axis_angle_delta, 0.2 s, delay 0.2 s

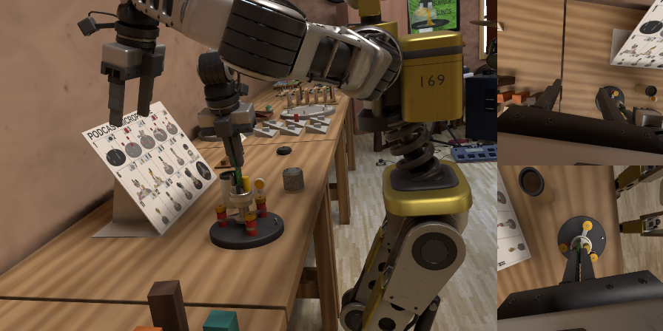R 336 112 992, -1 -20 -98, -100 -2 1, 5. L 446 320 1147, 33 -5 -94, -14 -99 0, 67. Base. Camera 29 1023 1256, 28 -92 -28, -96 -26 -13

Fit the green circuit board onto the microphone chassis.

right position: 0.0 0.0 -0.9; gripper: 0.0
left position: 0.0 0.0 0.0
base: 0.0 0.0 0.0
